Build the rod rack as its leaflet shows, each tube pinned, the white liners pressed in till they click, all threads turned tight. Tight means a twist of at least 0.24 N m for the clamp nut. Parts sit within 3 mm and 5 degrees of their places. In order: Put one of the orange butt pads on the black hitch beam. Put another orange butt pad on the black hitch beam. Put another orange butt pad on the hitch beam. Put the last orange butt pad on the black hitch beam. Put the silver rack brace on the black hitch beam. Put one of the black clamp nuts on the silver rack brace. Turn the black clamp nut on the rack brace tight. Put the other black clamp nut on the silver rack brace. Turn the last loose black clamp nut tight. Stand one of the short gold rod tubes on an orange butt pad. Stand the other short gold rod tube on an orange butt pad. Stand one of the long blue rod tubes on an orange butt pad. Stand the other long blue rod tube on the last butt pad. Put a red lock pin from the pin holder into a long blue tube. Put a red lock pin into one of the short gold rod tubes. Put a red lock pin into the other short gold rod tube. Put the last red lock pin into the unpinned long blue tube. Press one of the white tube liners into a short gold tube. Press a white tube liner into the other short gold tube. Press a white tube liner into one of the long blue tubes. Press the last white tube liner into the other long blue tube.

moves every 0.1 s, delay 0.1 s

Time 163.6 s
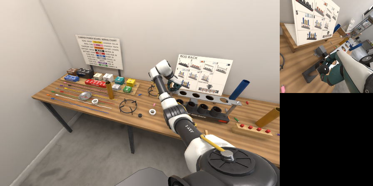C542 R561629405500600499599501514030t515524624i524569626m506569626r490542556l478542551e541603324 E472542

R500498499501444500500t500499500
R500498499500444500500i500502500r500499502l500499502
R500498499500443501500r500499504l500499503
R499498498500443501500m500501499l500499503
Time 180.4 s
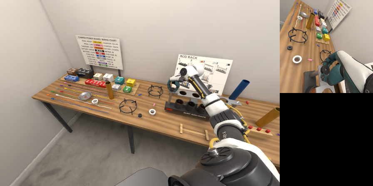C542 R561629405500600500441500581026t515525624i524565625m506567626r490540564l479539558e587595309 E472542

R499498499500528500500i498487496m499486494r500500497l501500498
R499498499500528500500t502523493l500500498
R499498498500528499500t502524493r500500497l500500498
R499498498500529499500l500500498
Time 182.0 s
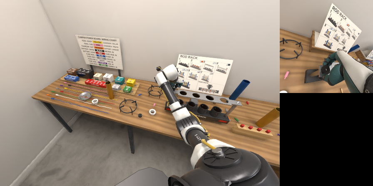C542 R561629405500600500576500565025t512527624i524565625m506568626r490543556l478542551e556611313 E472542

R501498495499514499500m499478490
R501498495499511499500
R501498494499511500500
R500497497500499500500
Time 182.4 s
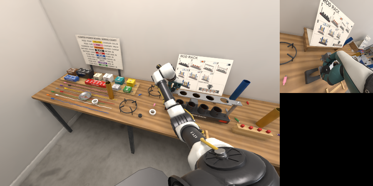C542 R561629405500600500587500550024t514528624i524564625m506569626r490543556l478542551e549610316 E472542

hold
hold
hold
hold
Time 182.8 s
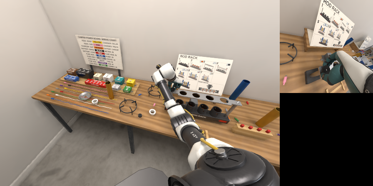C542 R561629405500600501585499553024t515527624i524563625m506568626r490543556l478542551e549610316 E472542

R501498495500497500500t506527490i498487495m500481492
R502498494500491500500t503512497i499495498m500492497
R502498494500481500500t500499500i500501500m500501500
R501498495499472500500t499497500i499502500m499503500
R501498496499467499500t498495500i499503500m499504500
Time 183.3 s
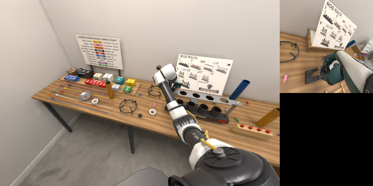C542 R561629405500600501579499562026t517527624i525566625m506569626r490543556l478542551e554611314 E472542

R501498497500467499500t498493500i499506500m500506500r500498504l501498502
R500498498500477500500t499495500i499505499m500503499r500499504l501497503
Rt500498500i499505499m501500499r500498507l500498505
Ri500501500
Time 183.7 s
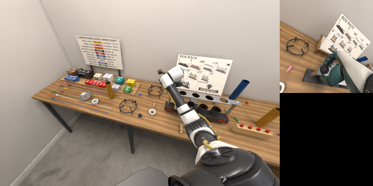C542 R561629405501600501549499587038t515520624i524572625m506575626r490542559l479540553e566611310 E472542

Rr500500504l500500503
Rr500500502
Rr500500502l501500502
hold
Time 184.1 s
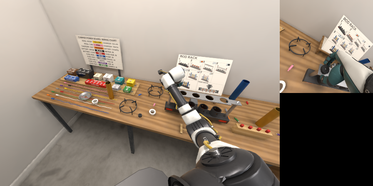C542 R561629405500600501547499588038t515520624i524573625m507573625r490541564l478539557e567611309 E472542

R500499499r500500502l500500502
R500499500r500499501
Rl500500501
hold
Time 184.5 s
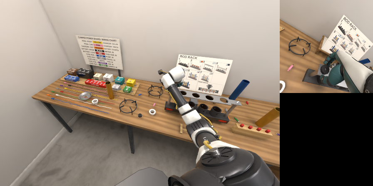C542 R561629405500600500547499588038t515520624i524573625m507573625r490540566l478539559e567611310 E472542

hold
Rt500504500i500495500m500495500
hold
R499498498500501500500t500504500i500495500m500495500
R499498498500502500500t500504500i500495500m500495500
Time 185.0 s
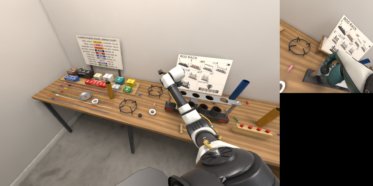C542 R561629405500600501547499588032t515523624i524570625m507570625r490540566l478539559e566611310 E472542

R499498499500504500500i500495500m500499500
R499498499500507500500t500505499i500497499m500496498
R499498498500512500500t501518495i499492497m499490496r500501498l501500498
R499498498500516500500t504530489i498486495m499484493r500500497
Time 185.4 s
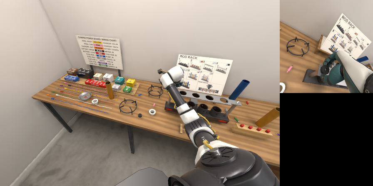C542 R561629405500600500553500585028t514525624i524567626m507569625r490540566l478539559e565611310 E472542

R499498498500518500500t505533487i497484495m499483493l501500497
R500498498500519500500i497483495m499482493r500500497
R500497498500519499500t508532488r500500497l501500497
R501497498500519499500r500500497
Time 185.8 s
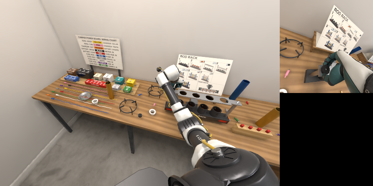C542 R561629405500600501572500570024t510527623i524566625m506568625r490540562l479539556e558612313 E472542

R501498497500515500500t512532487r500500497l500500498
R501498497500511500500m500481492r500500497l500500498
R501498497500508500500t515532487
R500498498500498500500
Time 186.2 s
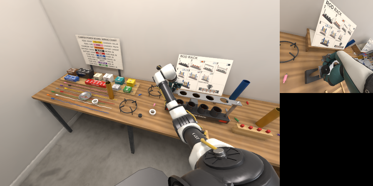C542 R561629405500600501582499557024t508528623i525564625m507568625r491540559l479539553e552611315 E472542

Rt517533487r499501498l500501499
hold
Rt517533486i496484494m498481492l500501499
hold
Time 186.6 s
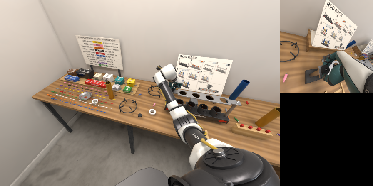C542 R561629405500600501580500560024t509527623i525565625m507568625r490541557l479540552e552611315 E472542

Rt510519494i497491497m499489496
Rt500502500i500499500m500499500
R500497498t499498500i500502500m501502500
Rt500496500i500504500m501504500
Rt502491500i500509500m500509500r500500502l500500502
Rt505486500i500514500m499513500l500500503
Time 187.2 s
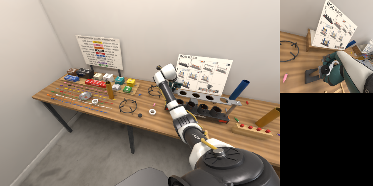C542 R561629405500600501581500559030t509524624i526567625m508570626r490541557l478540552e552611315 E472542

Rt505490501i499512500m499507500r500499506l500499503
Rt504496501i498506500r500500504l501499505
hold
Ri499499500r500500502l501500504
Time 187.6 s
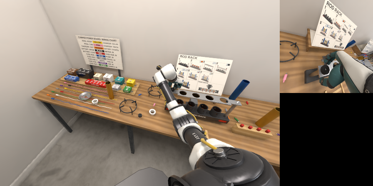C542 R561629405500600501581500559053t514513624i524580625m507580626r490540562l478539555e552611316 E472542

Rr500500502l500500502
Rr500500502
Rm499500500r500500502l500500501
Rr500500502
R499494498
R499485498
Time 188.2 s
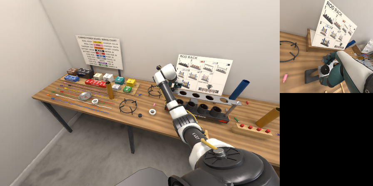C542 R561629405500600501581500559051t514514625i524580625m506580626r490540565l478539559e552611316 E472542

R500473499
R500462499
R500463499
R499476498
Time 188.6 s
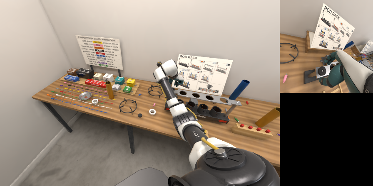C542 R561621405500600501581500559051t515514625i524580625m506580626r490540566l478539560e552608318 E472542

hold
hold
hold
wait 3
R498498498
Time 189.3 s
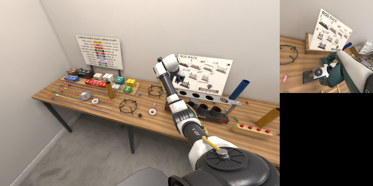C542 R561615405500600501581500559051t515514625i524580625m506580626r490540566l478539560e551606320 E472542

hold
hold
R500498499
hold
B498500504
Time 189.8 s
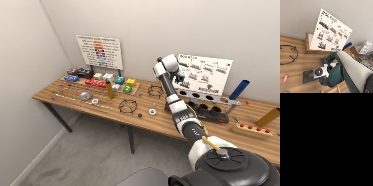C542 R561615405500600501581500559051t515514625i524580625m506580626r490540566l478539560e551606320 E472542

B491502516
B481503535
B471504552
B465504562
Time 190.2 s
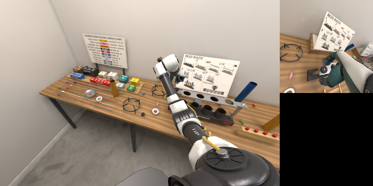C542 R561616404500600500581500559051t515514625i524580625m506580626r490540566l478539560e553606318 E472542

B464505564
B467505559
B474504546
B485502528
